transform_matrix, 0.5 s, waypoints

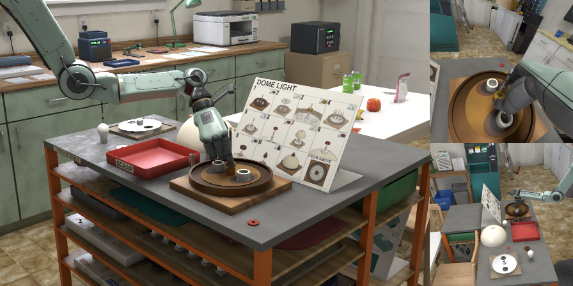R 650 -156 90, 32 -9 -94, -28 -96 0, 11, tips 21 34 149, 21 76 150, 8 52 80, -13 49 71. Base. Camera 148 -1456 606, 32 90 -31, 94 -33 -1
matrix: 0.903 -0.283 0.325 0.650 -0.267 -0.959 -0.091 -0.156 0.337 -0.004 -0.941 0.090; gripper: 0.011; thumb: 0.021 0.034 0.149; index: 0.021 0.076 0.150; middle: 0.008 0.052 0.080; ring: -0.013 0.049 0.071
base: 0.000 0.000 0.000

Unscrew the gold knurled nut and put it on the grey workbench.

matrix: 0.895 0.302 0.327 0.650 0.284 -0.953 0.103 -0.159 0.343 0.001 -0.939 0.091; gripper: 0.000; thumb: 0.020 0.048 0.145; index: 0.023 0.064 0.147; middle: 0.008 0.054 0.075; ring: -0.013 0.051 0.067
